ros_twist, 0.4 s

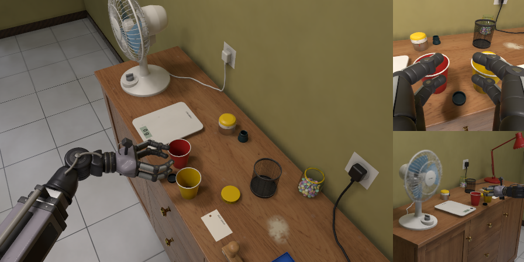R 318 -593 106, -25 -94 -23, -97 25 2, 40, tips 19 -28 147, 18 28 146, -18 28 146, -18 -28 146. Camera -251 -362 868, 59 -35 -73, -50 -87 0

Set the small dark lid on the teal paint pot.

twist: {linear: {x: 0.000, y: 0.000, z: -0.098}, angular: {x: 0.00, y: 0.00, z: 0.00}}
gripper: {position: 0.040}
thumb: {thumb_x: 0.000, thumb_y: 0.000, thumb_z: 0.000}
index: {index_x: 0.000, index_y: 0.000, index_z: 0.000}
middle: {middle_x: 0.000, middle_y: 0.000, middle_z: 0.000}
ring: {ring_x: 0.000, ring_y: 0.000, ring_z: 0.000}
